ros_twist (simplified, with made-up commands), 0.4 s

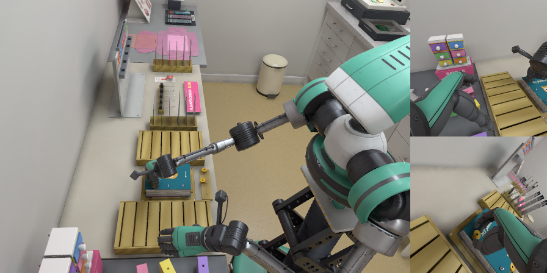R 620 -193 38, 1 0 -100, 26 -97 1, 21, tips 11 29 124, 23 66 124, 6 63 125, -10 42 56, -22 42 51. L 548 115 170, 0 -56 -83, -100 0 -1, 96, tips 15 12 123, 21 -106 124, 4 -106 125, -13 -107 122, -28 -104 102. Base. Camera 640 631 1001, -18 -73 -65, -98 16 9

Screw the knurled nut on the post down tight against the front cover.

right_twist: {linear: {x: -0.001, y: -0.001, z: 0.000}, angular: {x: 0.00, y: 0.01, z: 1.93}}
right_gripper: {position: 0.033}
right_thumb: {thumb_x: 0.007, thumb_y: -0.018, thumb_z: 0.003}
right_index: {index_x: 0.000, index_y: 0.006, index_z: 0.002}
right_middle: {middle_x: 0.000, middle_y: 0.023, middle_z: 0.002}
right_ring: {ring_x: 0.001, ring_y: -0.005, ring_z: 0.015}
right_little: {little_x: 0.001, little_y: -0.005, little_z: 0.012}
left_twist: {linear: {x: 0.000, y: 0.000, z: 0.000}, angular: {x: 0.00, y: 0.00, z: 0.00}}
left_gripper: {position: 0.096}
left_thumb: {thumb_x: 0.000, thumb_y: 0.000, thumb_z: 0.000}
left_index: {index_x: 0.000, index_y: 0.000, index_z: 0.000}
left_middle: {middle_x: 0.000, middle_y: 0.000, middle_z: 0.000}
left_ring: {ring_x: 0.000, ring_y: 0.000, ring_z: 0.000}
left_little: {little_x: 0.000, little_y: 0.000, little_z: 0.000}
cmd_vel: {linear: {x: 0.000, y: 0.000}, angular: {z: 0.000}}
